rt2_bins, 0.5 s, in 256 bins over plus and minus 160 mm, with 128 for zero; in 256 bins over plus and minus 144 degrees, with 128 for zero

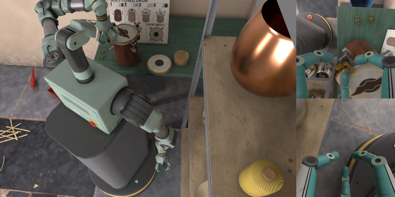R 88 -314 333, -34 -25 -91, -28 95 -15, 36, tips 0 -26 146, 22 13 147, -22 13 147. L 410 286 990, 0 0 -100, 49 87 0, 47, tips 0 30 132, 32 -17 132, -25 -15 132. Base. Camera -224 -482 1839, 42 33 -85, 56 -83 -4

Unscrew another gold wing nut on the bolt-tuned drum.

0 128 128 128 128 128 128 191 128 128 128 128 128 128 128 128 128 128 128 128 128 128 73 176 128 128 128 124 129 129 128 128 129 128 128 128
